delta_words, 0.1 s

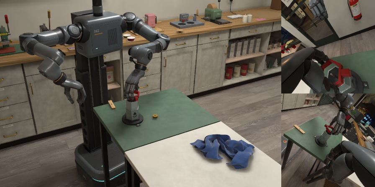R -325 697 1268, 0 100 0, 91 0 42, 14, tips 17 31 123, 25 62 125, 6 62 124, -14 62 121. L -53 751 1444, 0 100 1, 54 -1 84, 72, tips 17 -4 124, 28 -93 126, 6 -93 125, -16 -89 121. Base. Camera 923, 0 46 89, 100 1 0

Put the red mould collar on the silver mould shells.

R right 1 away 1t500499500i500500500m500501500r500500500 L right 1 down 11 tipaway 0 close 15t502478499i499512501m500511499r500500500 B500500500
